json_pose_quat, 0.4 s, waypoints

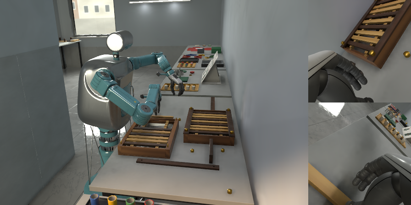R 333 73 33, 0 0 -100, -1 100 0, 30, tips 15 25 124, 24 70 125, 7 70 125. L 458 180 137, 0 0 -100, -94 34 0, 25, tips 15 -26 124, 23 -67 125, 6 -67 125. Base. Camera 699 -1574 686, -21 92 -33, 98 21 -4
{"right": {"position": [0.333, 0.073, 0.033], "rotation": [0.001, 0.005, -1.000, -0.001], "gripper": 0.030, "thumb": [0.015, 0.025, 0.124], "index": [0.024, 0.070, 0.125], "middle": [0.007, 0.070, 0.125]}, "left": {"position": [0.458, 0.180, 0.137], "rotation": [0.001, 0.574, -0.819, -0.001], "gripper": 0.025, "thumb": [0.015, -0.026, 0.124], "index": [0.023, -0.067, 0.125], "middle": [0.006, -0.067, 0.125]}, "base": [0.000, 0.000, 0.000]}

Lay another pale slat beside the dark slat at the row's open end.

{"right": {"position": [0.326, 0.064, 0.034], "rotation": [0.002, 0.005, -1.000, -0.002], "gripper": 0.031, "thumb": [0.015, 0.024, 0.124]}, "left": {"gripper": 0.026}}
